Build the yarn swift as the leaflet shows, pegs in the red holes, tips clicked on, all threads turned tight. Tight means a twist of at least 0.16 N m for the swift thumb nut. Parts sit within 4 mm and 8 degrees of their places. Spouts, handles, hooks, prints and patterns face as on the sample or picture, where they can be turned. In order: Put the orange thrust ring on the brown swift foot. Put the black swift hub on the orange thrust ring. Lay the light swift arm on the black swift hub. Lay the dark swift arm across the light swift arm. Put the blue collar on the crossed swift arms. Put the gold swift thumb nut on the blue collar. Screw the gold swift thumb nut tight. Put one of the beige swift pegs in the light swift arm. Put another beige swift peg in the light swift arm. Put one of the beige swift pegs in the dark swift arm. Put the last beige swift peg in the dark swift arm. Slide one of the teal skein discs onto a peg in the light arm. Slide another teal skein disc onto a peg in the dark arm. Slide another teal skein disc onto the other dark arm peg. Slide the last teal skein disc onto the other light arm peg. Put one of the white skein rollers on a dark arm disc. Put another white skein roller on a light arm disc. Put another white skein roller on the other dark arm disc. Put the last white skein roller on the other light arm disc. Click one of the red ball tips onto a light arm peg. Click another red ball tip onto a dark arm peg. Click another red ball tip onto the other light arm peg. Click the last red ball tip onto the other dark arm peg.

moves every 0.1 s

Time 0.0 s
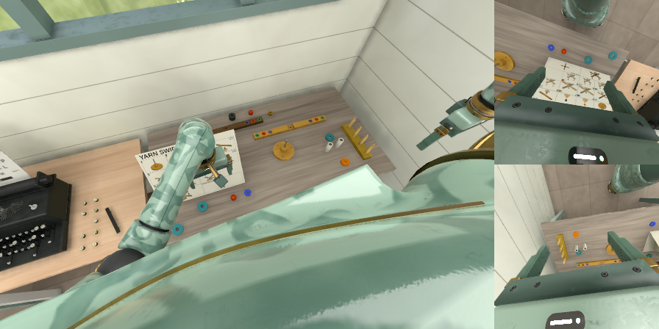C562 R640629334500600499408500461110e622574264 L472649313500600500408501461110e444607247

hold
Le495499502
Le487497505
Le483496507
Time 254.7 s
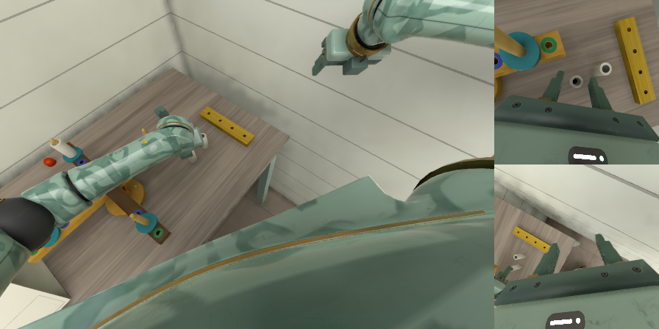C562 R550586358498586550600500504068e618539302 L450642339481587546592500538047e409583264

hold
hold
hold
L502506500
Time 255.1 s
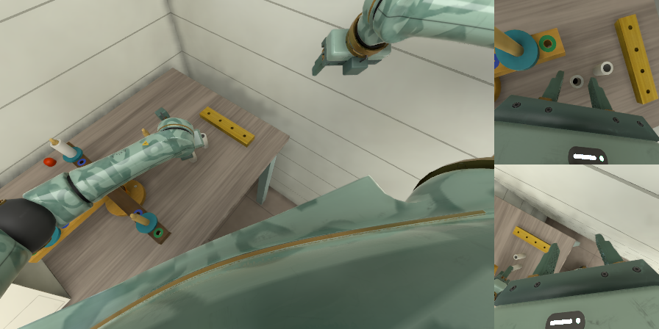C562 R550586358498586550600500504068e618539302 L450643339481587546593500537047e409583264

L504514500501499500500
L503520500
L501522499
L500519499
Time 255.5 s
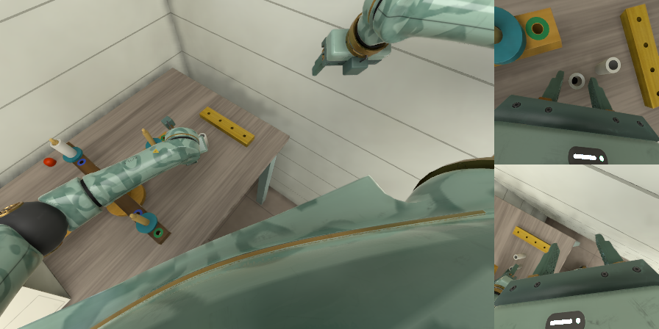C562 R550586358498586550600500504068e618539302 L451652339480586546592500538047e412586263

L500515499
L500508500
hold
hold
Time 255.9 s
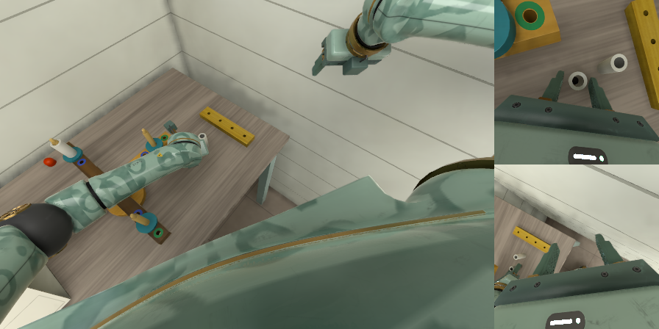C562 R550586358498586550600500504068e618539302 L451655339481586547592500538047e414587263

L500499499500500499460
L500499500500500499460
L500500500500500500471
hold
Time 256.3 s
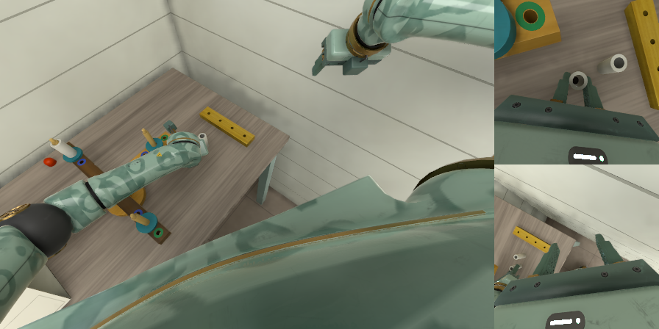C562 R550586358498586550600500504068e618539302 L451655340481586547592500538025e413587263

hold
hold
L499487499
L499472499
L496458499
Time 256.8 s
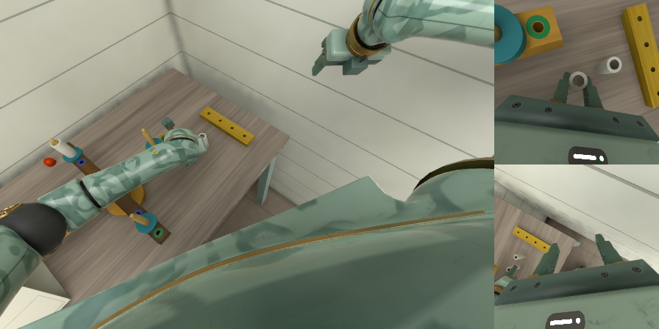C562 R550586358498586550600500504068e618539302 L451649339481586547592500538025e411586263

L493452497
L489448494
L485448491
L479450489
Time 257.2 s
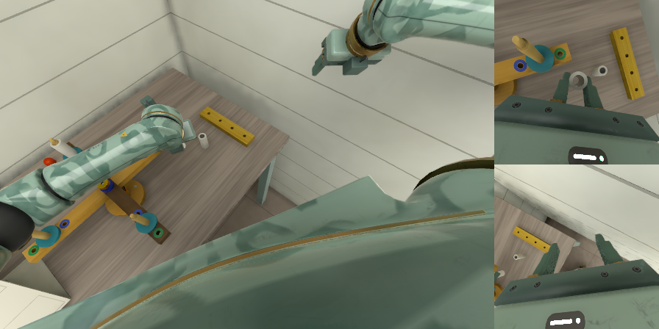C562 R550586358498586550600500504068e618539302 L447630337481586547593499538025e402579263

L475452488
L472455486
L472460485
L475471486
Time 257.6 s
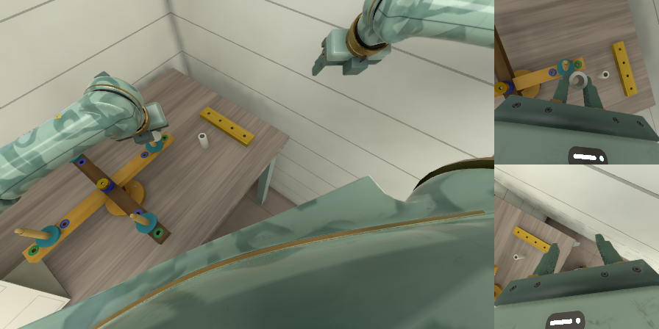C562 R550586358498586550600500504068e618539302 L436610332481586547593499538025e390570258

L480483489
L488491494
hold
hold
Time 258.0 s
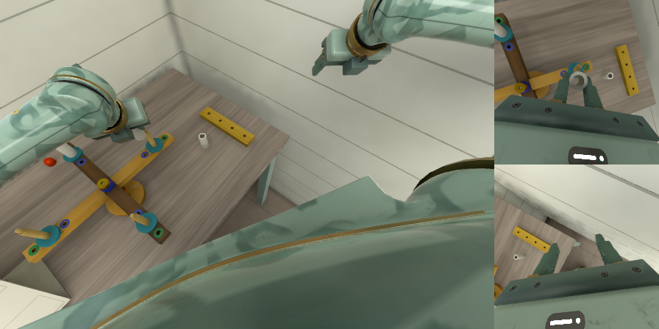C562 R550586358498586550600500504068e618539302 L429604328481587546592500538025e386567255

hold
L498501509
L495502517
L495503520
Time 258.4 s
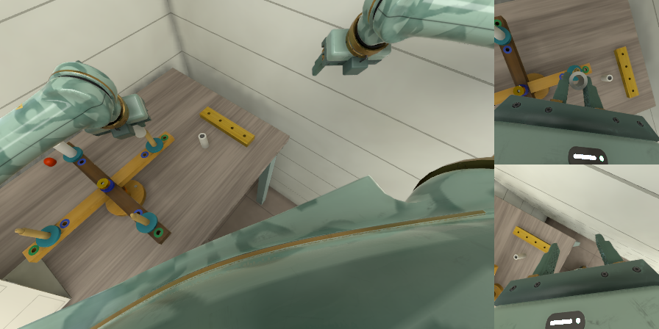C562 R550586358498586550600500504068e618539302 L428604332481587546592500538025e387567257

L496505517
L497507509
L499508502500500501500
L500509500
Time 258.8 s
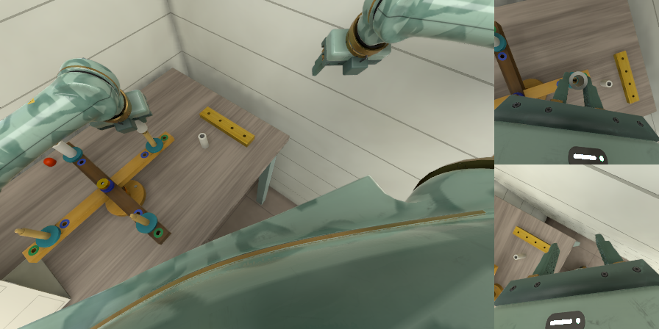C562 R550586358498586550600500504068e618539302 L427607337481587546592500538025e389568258

L500509500
L500509499
L500510499
L500514499
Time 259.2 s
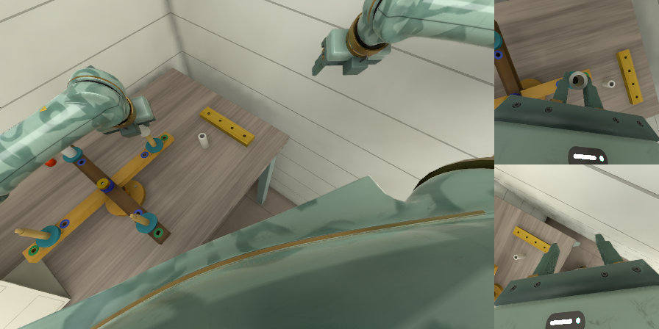C562 R550586358498586550600500504068e618539302 L427612337480587546592501538025e390570258

L500519499
L500524499
L500527499
L500524499
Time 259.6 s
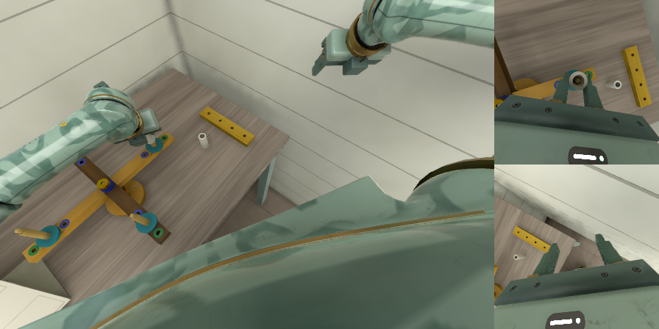C562 R550586358498586550600500504068e618539302 L427622337480587546592501538025e391575256

L500517499
L500508499
hold
hold
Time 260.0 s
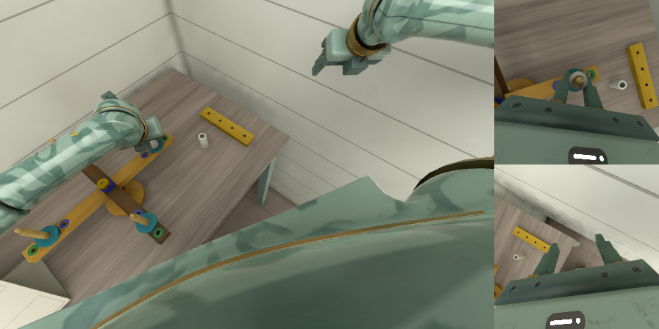C562 R550586358498586550600500504068e618539302 L427626336480587546592501538025e392577255

L500500500500500500519
hold
hold
hold
L500497500
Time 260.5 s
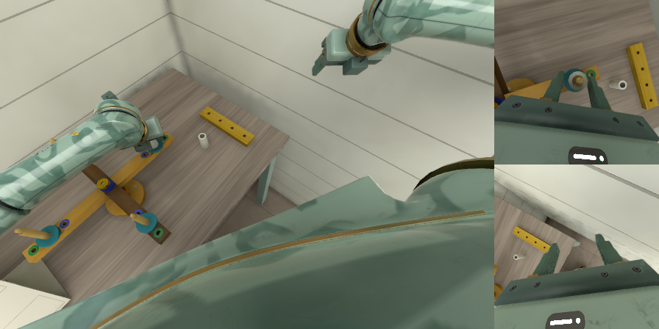C562 R550586358498586550600500504068e618539302 L427627336480587546592501538044e392577255

L500488500
L500476500
L502465500500501500500
L506459503500502500500
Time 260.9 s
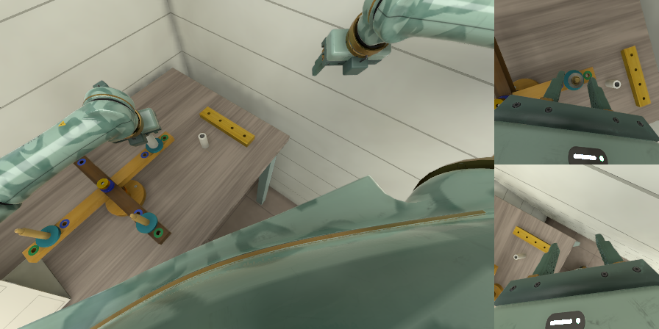C562 R550586358498586550600500504068e618539302 L428617337481586546593501538044e390573256

L520468512500505499500
L536484520499507499500
L544497525499508500500
L544505525500509500500
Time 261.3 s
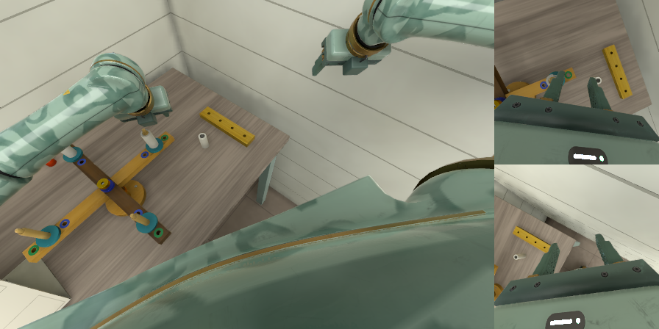C562 R550586358498586550600500504068e618539302 L438609343485587547595500530044e398569266

L540517522501509500500
L535527519501509500500
L528538515501509500500
L519545510501509500500
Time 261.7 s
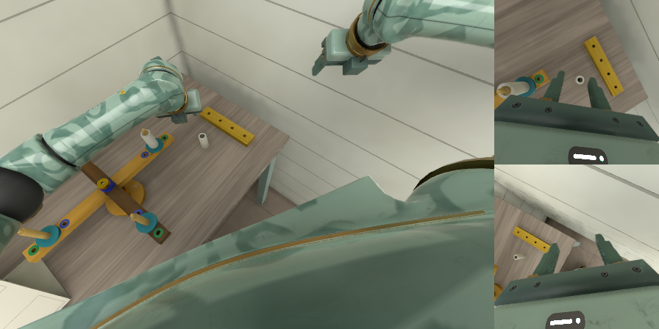C562 R550586358498586550600500504068e618539302 L456620353491587549599501516044e411573272

L512547506500508500500
L507545503500507499500
L503538500501506499500
L501529499501504500500
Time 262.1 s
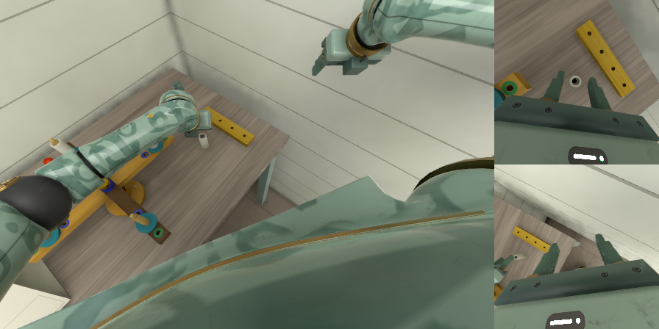C562 R550586358498586550600500504068e618539302 L459638355497587549600500506044e417579271

L500516499
hold
hold
hold
hold
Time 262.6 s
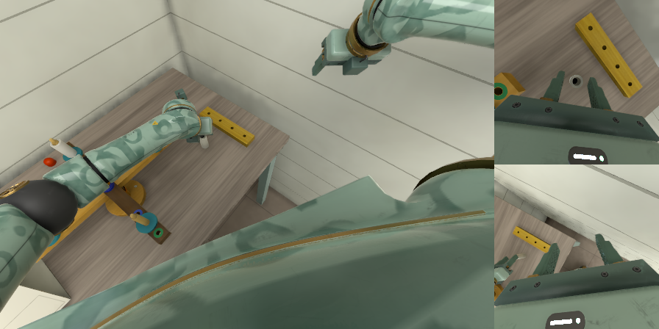C562 R550586358498586550600500504068e618539302 L460642355498587550600500504044e418581271

hold
L499500500
hold
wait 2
L502507499
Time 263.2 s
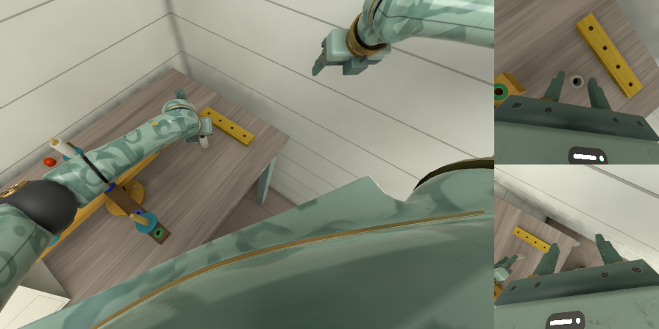C562 R550586358498586550600500504068e618539302 L459642355498587550600500504044e418581270

L504514498500501500500
L503520498
L500523499
L500520499
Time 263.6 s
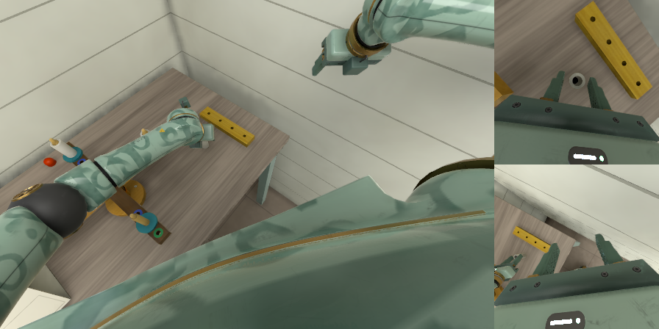C562 R550586358498586550600500504068e618539302 L460651354498587550600500504044e421583270

L500514499
L500508499
hold
hold
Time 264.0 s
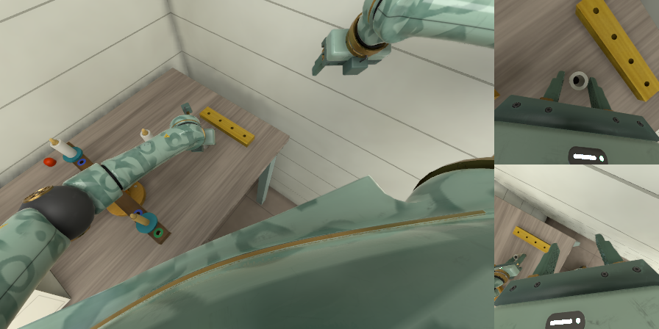C562 R550586358498586550600500504068e618539302 L460655354498587550600500504044e423584270

L500499500500500500460
L500500500500500500460
L500499500500500500460
L500499499500500500490
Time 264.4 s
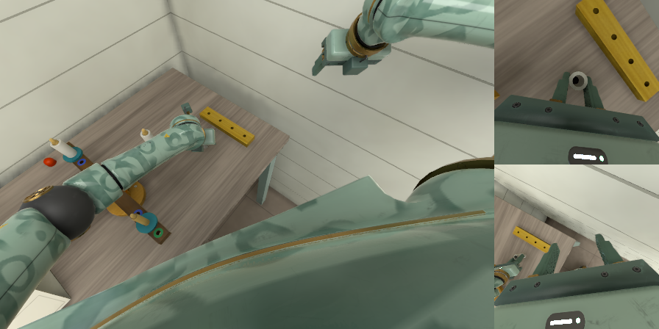C562 R550586358498586550600500504068e618539302 L460655354498587550600500504027e423584270

L500500499500500500490
L500500500500500500490
hold
hold
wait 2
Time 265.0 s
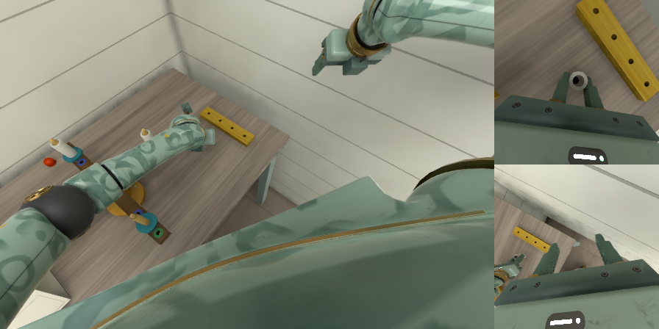C562 R550586358498586550600500504068e618539302 L460655354498587550600500504027e423584270

L500488500
L500475500
L499462501
L498455503
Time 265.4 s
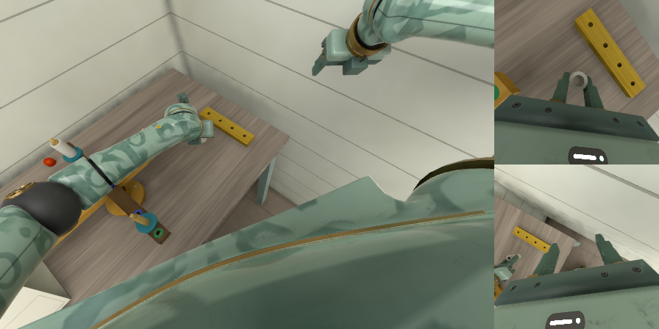C562 R550586358498586550600500504068e618539302 L460643355498587550600500503027e419582270

L499451503
L499449504
L499449504
L498450503
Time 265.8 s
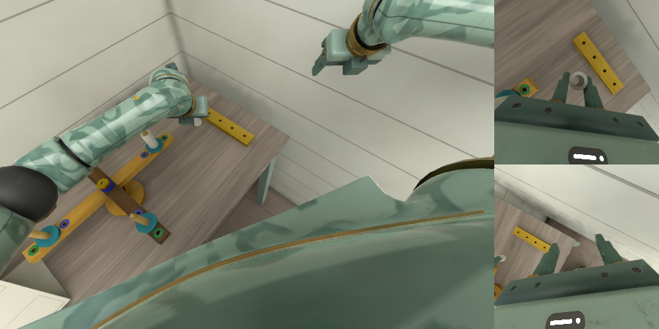C562 R550586358498586550600500504068e618539302 L459621356498587550600500503027e414574273

L498455503
L499464502
L500479501
hold
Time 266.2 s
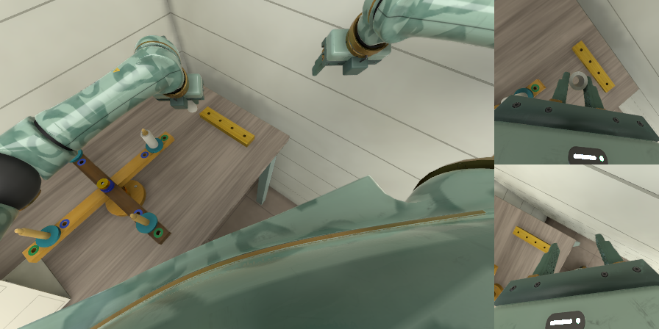C562 R550586358498586550600500504068e618539302 L459609357498587550600500503027e412567276

hold
hold
L500499500 B500501500
B498505498
B494512494
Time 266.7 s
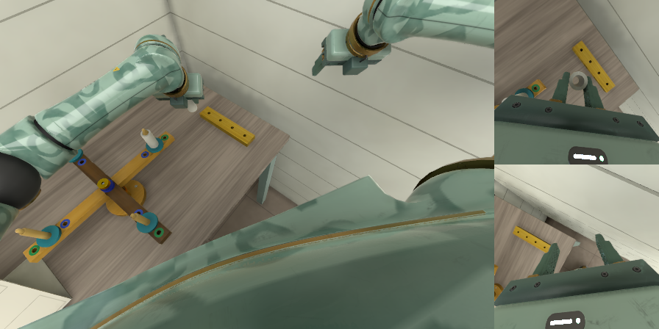C562 R550586357497587550600500504068e618539302 L459609357498587549600501503027e412567275

L499499498501500499500 B490519491
B488525488
B485531485
L499500500 B483535482
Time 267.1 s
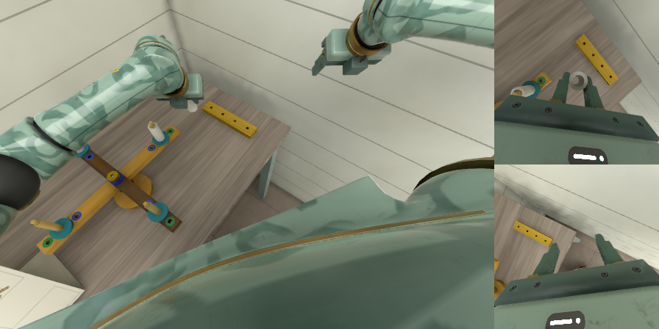C562 R550586358498586550600500504068e618539302 L459609357499587550600500503027e411567275

B481540480
B479544479
B478547478
B477549477
